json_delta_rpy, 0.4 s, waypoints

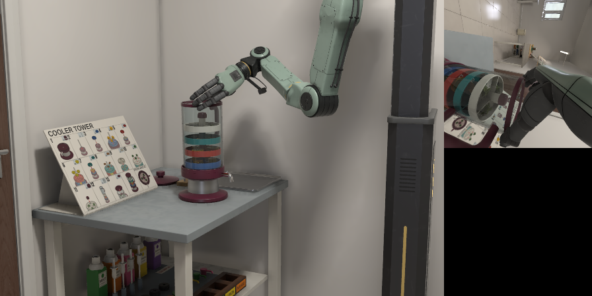R 575 -118 330, 81 13 -57, -17 99 -1, 115, tips 18 -21 143, 27 132 145, 5 132 148, -16 125 146. Camera -238 1842 548, 35 -92 -17, -93 -36 -1

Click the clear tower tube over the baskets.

{"arm": {"position": {"x": 0.6, "y": 1.8, "z": -0.7}, "rotation": {"roll": 0.1, "pitch": 0.0, "yaw": 0.0}, "thumb": {"thumb_x": 0.0, "thumb_y": 16.0, "thumb_z": 3.0}, "index": {"index_x": -1.2, "index_y": -21.5, "index_z": 5.8}, "middle": {"middle_x": 0.8, "middle_y": -14.9, "middle_z": 2.0}}}
